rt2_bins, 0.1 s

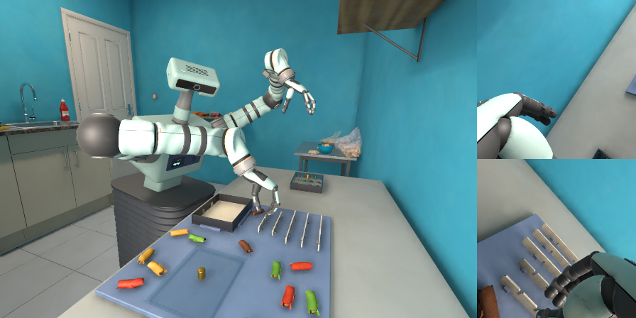R 604 -140 50, 0 0 -100, 98 22 0, 14, tips 13 26 105, 18 52 105, 3 52 105. L 562 159 301, 0 0 -100, -100 0 0, 81, tips 13 10 103, 18 -89 104, 3 -90 105. Camera 868 -657 329, -55 80 -24, 82 57 2

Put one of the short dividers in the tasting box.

0 128 128 123 128 128 128 232 128 130 128 128 126 128 128 126 128 128 128 128 128 128 128 0 128 128 128 128 128 128 128 128 128
